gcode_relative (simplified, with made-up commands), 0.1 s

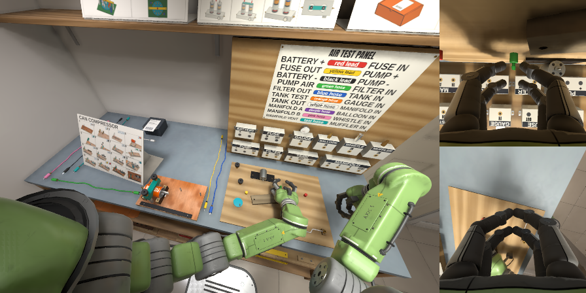R 427 -406 146, 9 -7 -99, -96 -27 -7, 0, tips 18 -5 146, 18 8 146, -18 6 146, -18 -7 146. L 541 -203 50, 87 -2 -49, 2 100 0, 22, tips 19 19 147, 18 -19 147, -18 -19 147, -18 19 147. Base. Camera 109 16 745, 65 15 -74, 23 -97 0

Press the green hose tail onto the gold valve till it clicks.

T2 G91 G1 X0.0 Y0.0 Z0.0 A0.0 B0.0 C0.0 S21.7
